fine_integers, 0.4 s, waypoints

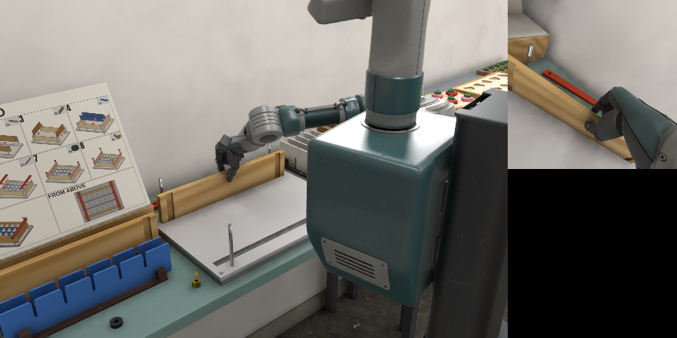R 602 -226 64, 17 -1 -98, 97 -15 17, 1, tips 15 37 124, 15 61 125, 6 45 63, -10 43 56, -22 42 51. Base. Camera -253 630 660, 60 -67 -43, -76 -65 -3
60208,-22632,6417,22881,19565,1866,130,1504,3703,12384,1543,6137,12483,644,4530,6257,-1040,4287,5586,-2198,4176,5074,0,0,0

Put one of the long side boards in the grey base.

60156,-22580,6261,22882,19579,1838,506,1511,3435,12423,1532,6391,12508,639,4453,6316,-1062,4317,5569,-2160,4172,5069,4,4,0
